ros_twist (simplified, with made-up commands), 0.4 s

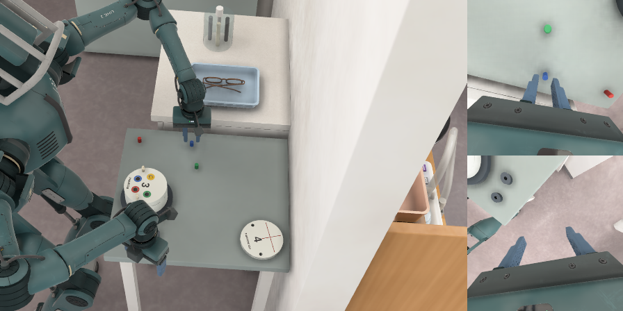R 412 -270 969, 1 0 -100, 90 -43 1, 80. L 448 215 860, 1 0 -100, -99 -15 -1, 26. Base. Camera 616 -941 2347, -2 60 -80, 99 12 7

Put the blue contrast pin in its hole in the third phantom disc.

right_twist: {linear: {x: 0.000, y: 0.000, z: 0.000}, angular: {x: 0.00, y: 0.00, z: 0.00}}
right_gripper: {position: 0.080}
left_twist: {linear: {x: -0.002, y: -0.001, z: -0.034}, angular: {x: 0.02, y: 0.00, z: 0.00}}
left_gripper: {position: 0.009}
cmd_vel: {linear: {x: 0.000, y: 0.000}, angular: {z: 0.000}}
